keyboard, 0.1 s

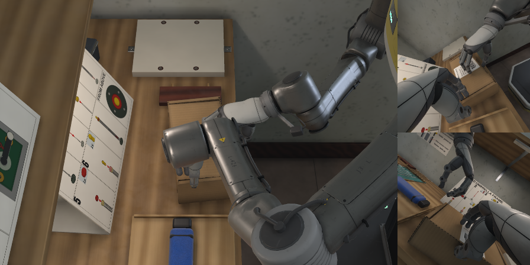R 42 1182 930, -40 91 -6, -90 -40 -14, 52, tips 13 16 134, 25 84 136, 6 85 135, -12 85 131. L -22 1134 806, 6 99 -12, 15 -13 -98, 22, tips 15 -32 134, 25 -69 136, 6 -71 136, -12 -70 131. Base. Camera 1993, -1 77 63, 100 1 0

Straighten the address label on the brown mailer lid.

R> a5 s2 x1 L> x1
